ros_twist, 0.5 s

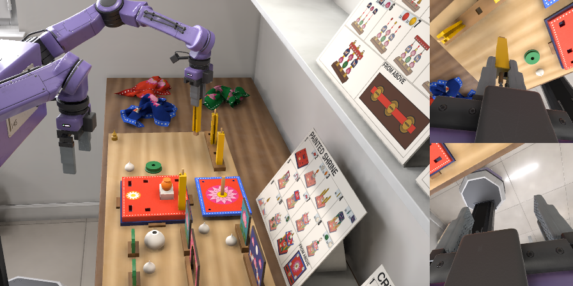R 390 -277 341, 0 0 -100, 0 -100 0, 94. L 594 285 249, 1 1 -100, -47 -88 -1, 19. Base. Camera 798 -1315 1012, -7 87 -50, 99 12 6

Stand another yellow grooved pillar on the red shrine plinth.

right_twist: {linear: {x: 0.000, y: 0.000, z: 0.000}, angular: {x: 0.00, y: 0.00, z: 0.00}}
right_gripper: {position: 0.094}
left_twist: {linear: {x: -0.028, y: -0.158, z: -0.053}, angular: {x: 0.00, y: 0.00, z: 0.70}}
left_gripper: {position: 0.000}
cmd_vel: {linear: {x: 0.000, y: 0.000}, angular: {z: 0.000}}
